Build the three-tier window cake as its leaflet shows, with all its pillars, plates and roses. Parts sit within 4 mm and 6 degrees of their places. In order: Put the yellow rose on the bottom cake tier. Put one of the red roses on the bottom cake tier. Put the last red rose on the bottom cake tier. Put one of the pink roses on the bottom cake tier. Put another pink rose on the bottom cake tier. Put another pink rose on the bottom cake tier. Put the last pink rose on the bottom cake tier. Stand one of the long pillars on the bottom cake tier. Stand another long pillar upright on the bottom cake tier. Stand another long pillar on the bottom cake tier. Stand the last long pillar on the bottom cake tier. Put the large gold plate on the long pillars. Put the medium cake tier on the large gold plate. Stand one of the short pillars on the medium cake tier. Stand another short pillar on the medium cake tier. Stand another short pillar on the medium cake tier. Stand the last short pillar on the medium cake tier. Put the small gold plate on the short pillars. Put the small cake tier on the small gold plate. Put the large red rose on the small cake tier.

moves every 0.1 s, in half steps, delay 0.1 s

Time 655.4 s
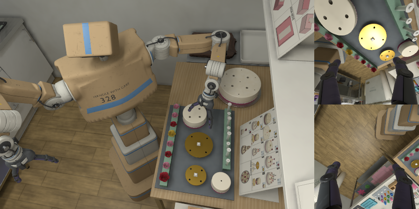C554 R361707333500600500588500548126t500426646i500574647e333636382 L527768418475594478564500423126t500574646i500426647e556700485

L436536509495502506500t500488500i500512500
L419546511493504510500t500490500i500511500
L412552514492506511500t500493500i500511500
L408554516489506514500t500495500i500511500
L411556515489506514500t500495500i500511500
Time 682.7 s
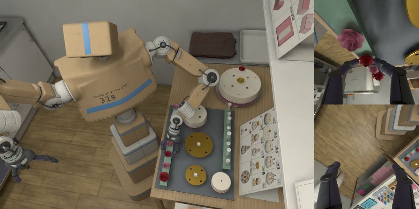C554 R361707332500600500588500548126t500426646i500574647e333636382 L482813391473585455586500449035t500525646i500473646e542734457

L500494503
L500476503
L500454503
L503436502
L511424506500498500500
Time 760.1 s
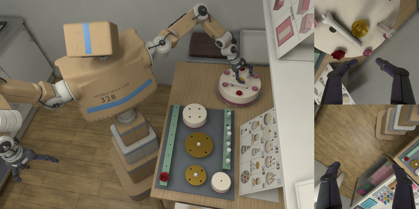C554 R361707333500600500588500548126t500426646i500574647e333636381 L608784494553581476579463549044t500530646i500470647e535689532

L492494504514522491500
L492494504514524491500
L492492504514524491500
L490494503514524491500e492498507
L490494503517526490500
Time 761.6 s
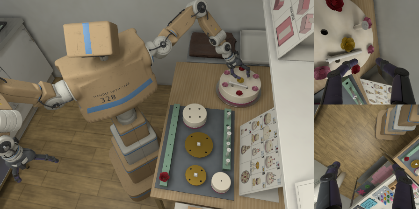C554 R361707333500600500588500548126t500426646i500574647e334636381 L603782497556578474569438464044t500530646i500470647e533682533

hold
hold
L493496502508512496500
L490494503517524490500
L489494504520528487500
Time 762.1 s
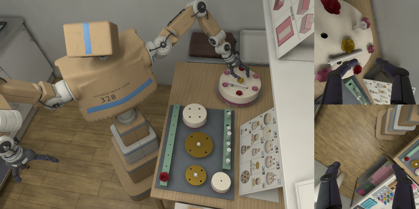C554 R361707333500600500588500548126t500426646i500574647e334636381 L602782497556578474565438456044t500530646i500470647e533681532

L488496503520530487500
L488496503518530489500
L489496504518528489500
L488496506520526490500
L489496504518526489500
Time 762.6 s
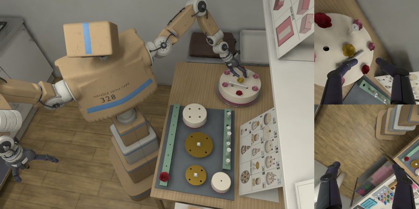C554 R361707333500600500588500548126t500426646i500574647e334636381 L599781498557577473541444428044t500530646i500470647e533679532

L489496504518526489500e495496504
L489496504517524490500
L489496504517524490500
L491496506517522490500
L492498504514522491500
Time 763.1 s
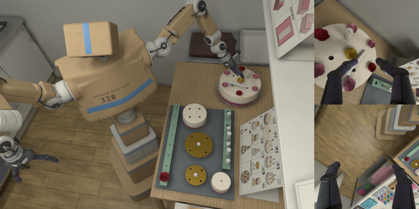C554 R361707333500600500588500548126t500426646i500574647e334637381 L597781499558577473520454413044t500530646i500470647e532678532

L490498503514522491500
L489498504514520491500
L491498506513518492500
L492498504513518492500
L492498504513518492500
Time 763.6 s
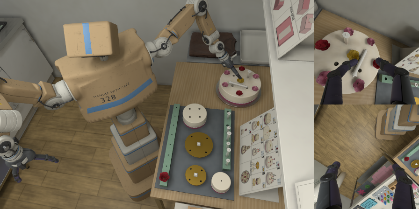C554 R361707333500600500588500548126t500426646i500574647e334637382 L596782500559576472497467406044t500530646i500470647e533678531

L492498504513518492500
L492500504513516492500
L492500504513516492500
L492500504512516494500
L490500503512516494500
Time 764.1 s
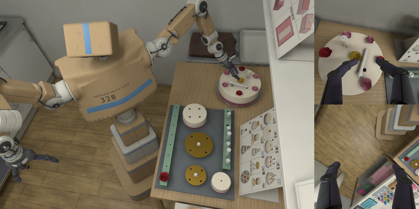C554 R361707333500600500588500548126t500426646i500574647e334637381 L594782501559575472480480404044t500530646i500470647e533677530

L492500501510514493500
L493502502510514493500
L492502504510514493500
L492504504512514494500
L492506504512514494500
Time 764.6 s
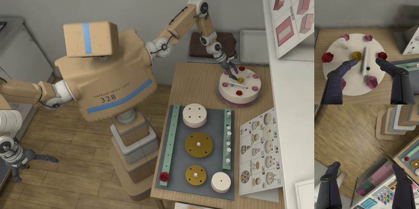C554 R361707333500600500588500548126t500426646i500574647e334637381 L593783502560575472468490406044t500530646i500470647e535678529

L494510505509514494500
L495514504509512494500
L496520502508508496500
L496522502504504498500
L496514502501502498500
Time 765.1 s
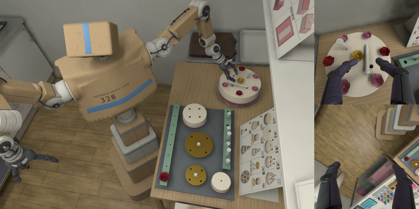C554 R361707333500600500588500548126t500426646i500574647e334637381 L592789502560575472458500409044t500530646i500470647e537682528

hold
hold
hold
L498500499502500504500
L500504500504500511500
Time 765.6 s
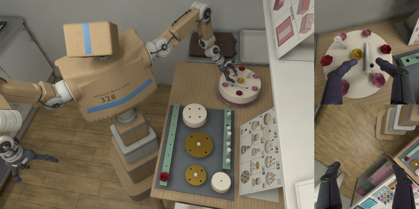C554 R361707333500600500588500548126t500426646i500574647e334637382 L592790502560575472457500409044t500530646i500470647e538683527

L499510502506500515500
L499516502506500515500
L499520502506500512500
L499524502
L497526500502500504500
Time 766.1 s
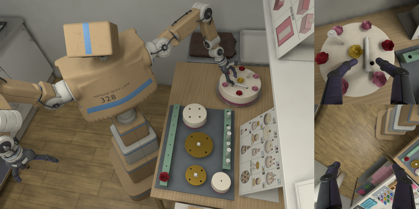C554 R361707333500600500588500548126t500426646i500574647e334637382 L592796502551583476457500410044t500530646i500470647e540684525

L497526500
L497524500
L497520500
L496510502
hold
